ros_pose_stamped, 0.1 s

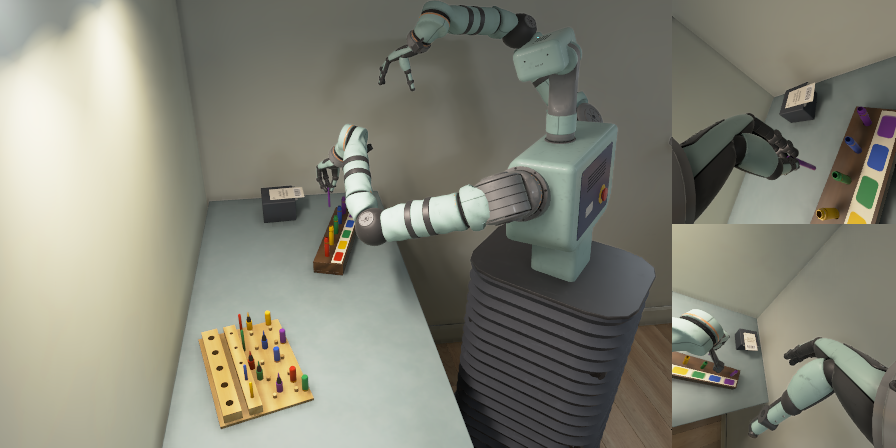R 490 21 496, 0 0 -100, 100 0 0, 81, tips 13 -10 103, 18 89 104, 3 90 105. L 623 161 197, -1 1 -100, -100 -6 1, 0, tips 13 -31 105, 20 -43 106, 6 -44 106. Base. Camera -313 1270 934, 55 -66 -51, -78 -63 -2
right_pose: {position: {x: 0.4901, y: 0.0207, z: 0.4958}, orientation: {x: 0.708, y: 0.707, z: 0.001, w: 0.001}}
right_gripper: {position: 0.0806}
right_thumb: {thumb_x: 0.0126, thumb_y: -0.0103, thumb_z: 0.1033}
right_index: {index_x: 0.0178, index_y: 0.0890, index_z: 0.1043}
right_middle: {middle_x: 0.0034, middle_y: 0.0896, middle_z: 0.1053}
left_pose: {position: {x: 0.6234, y: 0.1606, z: 0.1965}, orientation: {x: 0.727, y: -0.687, z: -0.005, w: 0.001}}
left_gripper: {position: 0.0000}
left_thumb: {thumb_x: 0.0133, thumb_y: -0.0314, thumb_z: 0.1046}
left_index: {index_x: 0.0204, index_y: -0.0427, index_z: 0.1055}
left_middle: {middle_x: 0.0059, middle_y: -0.0437, middle_z: 0.1055}
base: {forward: 0.0000, left: 0.0000, turn_left: 0.000}

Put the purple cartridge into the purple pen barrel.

right_pose: {position: {x: 0.4900, y: 0.0202, z: 0.4958}, orientation: {x: 0.707, y: 0.707, z: 0.001, w: 0.001}}
left_pose: {position: {x: 0.6398, y: 0.1084, z: 0.1929}, orientation: {x: 0.696, y: -0.718, z: 0.000, w: -0.001}}
left_thumb: {thumb_x: 0.0132, thumb_y: -0.0351, thumb_z: 0.1037}
left_index: {index_x: 0.0200, index_y: -0.0417, index_z: 0.1049}
left_middle: {middle_x: 0.0054, middle_y: -0.0413, middle_z: 0.1045}
